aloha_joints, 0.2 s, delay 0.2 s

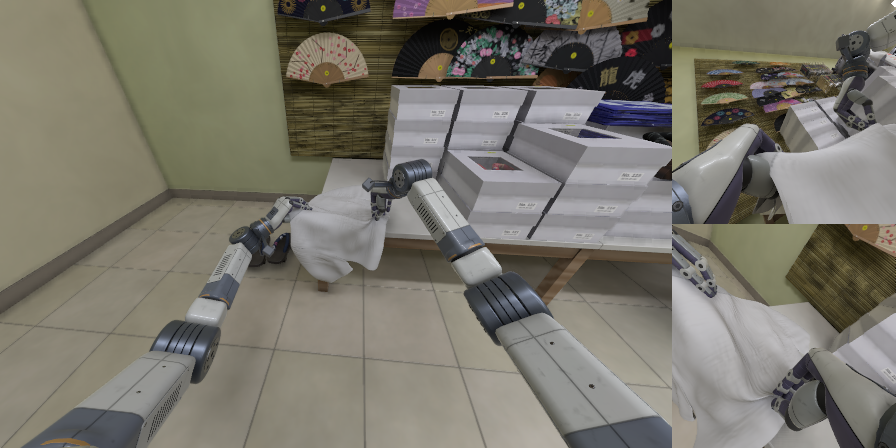R joints 70 7 -36 57 36 -72 8, 773 -71 383, 9 6 -99, 94 33 11, 0, tips 16 32 123, 21 44 124, 4 45 124, -13 47 122, -28 49 110. L joints 48 14 -10 47 128 -50 -99, 787 159 382, 65 -69 -31, -23 22 -95, 0, tips 15 -35 125, 21 -51 126, 3 -49 126, -13 -48 122, -28 -49 109. Torso joints 44. Base. Head 5 34. Camera 138 8 774, 82 7 -57, 8 -100 0
[0.836, 0.252, -0.172, 0.828, 2.233, -0.871, -1.735, 0.00, 0.015, -0.035, 0.125, 0.021, -0.051, 0.126, 0.003, -0.049, 0.126, -0.013, -0.048, 0.122, -0.028, -0.049, 0.109, 1.220, 0.130, -0.635, 0.990, 0.633, -1.259, 0.141, 0.00, 0.016, 0.032, 0.123, 0.021, 0.044, 0.124, 0.004, 0.045, 0.124, -0.013, 0.047, 0.122, -0.028, 0.049, 0.110, 0.044, 0.000, 0.000, 0.000, 0.083, 0.601]

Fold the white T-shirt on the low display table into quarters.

[1.004, 0.470, -0.520, 1.071, 2.033, -0.698, -1.088, 0.00, 0.022, -0.083, 0.096, 0.018, -0.023, 0.111, 0.006, -0.033, 0.117, -0.012, -0.047, 0.121, -0.028, -0.049, 0.109, 1.239, 0.211, -0.542, 1.149, 0.698, -1.281, 0.145, 0.00, 0.021, 0.074, 0.100, 0.017, 0.023, 0.111, 0.005, 0.035, 0.118, -0.013, 0.047, 0.122, -0.028, 0.049, 0.110, 0.044, 0.000, 0.000, 0.000, 0.083, 0.601]
